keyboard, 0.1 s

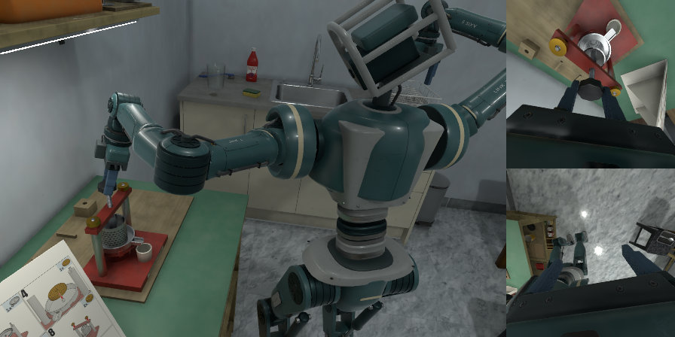R 543 242 1101, 0 100 0, 97 0 25, 110. L -326 477 717, -27 96 -12, 41 0 -91, 42. Base. Camera 1533, 4 49 87, 100 -8 0

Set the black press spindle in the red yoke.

L> f3 x8
